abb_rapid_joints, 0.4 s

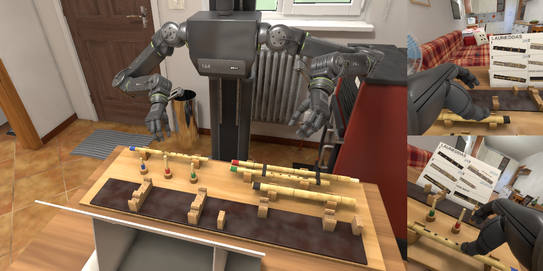R joints 20 49 -41 138 9 -67 73, 462 -125 115, 34 33 -88, 94 -7 33, 45, tips 13 10 105, 20 67 106, 5 69 105, -9 33 56, -18 33 50. L joints 13 78 -6 127 58 -52 79, 506 291 234, 33 -52 -78, -91 -39 -13, 47, tips 13 -9 105, 20 -67 106, 5 -69 105, -9 -33 56, -18 -33 50. Torso joints 650. Base. Camera 1132 227 632, -78 -25 -57, -27 96 -4
T_ROB_R: MoveAbsJ [20.1,49.3,-40.5,138.2,9.4,-67.5,72.9], vmax, fine, tool0;
T_ROB_R: g_MoveTo 45.3;
T_ROB_R: Set_thumb [12.7,10.2,104.5];
T_ROB_R: Set_index [19.8,66.6,105.6];
T_ROB_R: Set_middle [5.2,69.5,105.3];
T_ROB_R: Set_ring [-8.5,33.2,56.2];
T_ROB_R: Set_little [-17.8,32.6,50.4];
T_ROB_L: MoveAbsJ [13.0,77.5,-5.8,127.0,57.5,-52.4,78.5], vmax, fine, tool0;
T_ROB_L: g_MoveTo 46.5;
T_ROB_L: Set_thumb [12.8,-8.8,104.7];
T_ROB_L: Set_index [19.8,-66.6,105.6];
T_ROB_L: Set_middle [5.2,-69.3,105.3];
T_ROB_L: Set_ring [-8.5,-33.3,56.0];
T_ROB_L: Set_little [-18.1,-33.3,50.4];
Set_torso [650.5];
Set_base [0.0,0.0,0.0];

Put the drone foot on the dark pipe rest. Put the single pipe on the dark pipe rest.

T_ROB_R: MoveAbsJ [19.6,48.8,-41.6,137.6,7.3,-67.7,72.2], vmax, fine, tool0;
T_ROB_R: g_MoveTo 27.3;
T_ROB_R: Set_thumb [12.7,19.6,104.1];
T_ROB_R: Set_index [19.8,57.8,105.1];
T_ROB_R: Set_middle [5.2,59.2,104.9];
T_ROB_R: Set_ring [-8.6,33.3,56.0];
T_ROB_R: Set_little [-17.8,32.3,50.6];
T_ROB_L: MoveAbsJ [19.0,73.4,-17.4,122.8,46.3,-53.4,60.7], vmax, fine, tool0;
T_ROB_L: g_MoveTo 32.7;
T_ROB_L: Set_thumb [12.8,-16.6,104.2];
T_ROB_L: Set_index [19.8,-61.1,105.1];
T_ROB_L: Set_middle [5.2,-61.8,105.4];
T_ROB_L: Set_ring [-8.5,-33.3,56.4];
T_ROB_L: Set_little [-17.9,-33.3,50.4];
Set_base [0.0,-0.1,0.0];
